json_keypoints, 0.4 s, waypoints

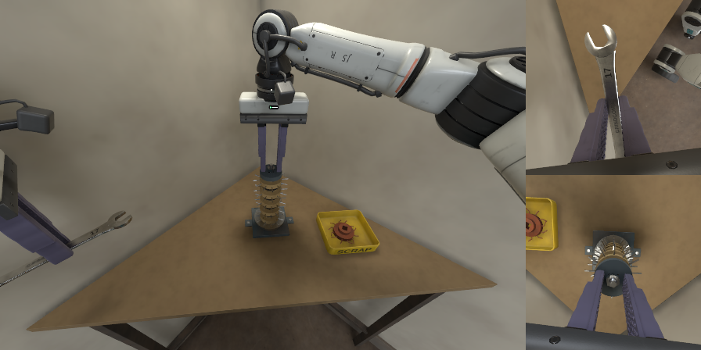R 526 -83 226, 0 0 -100, 15 99 0, 27. L 359 290 221, 0 0 -100, -80 -60 0, 17. Base. Camera 155 -12 506, 76 -11 -64, -14 -99 0
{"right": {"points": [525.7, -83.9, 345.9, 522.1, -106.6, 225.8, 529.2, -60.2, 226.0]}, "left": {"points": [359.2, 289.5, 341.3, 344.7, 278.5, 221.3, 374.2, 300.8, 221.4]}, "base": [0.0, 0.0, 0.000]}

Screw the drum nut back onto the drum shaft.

{"right": {"points": [526.0, -82.8, 345.9, 527.2, -93.2, 225.9, 524.3, -73.4, 225.9]}, "left": {"points": [359.1, 289.6, 341.9, 351.3, 283.7, 221.9, 367.3, 295.7, 221.9]}}
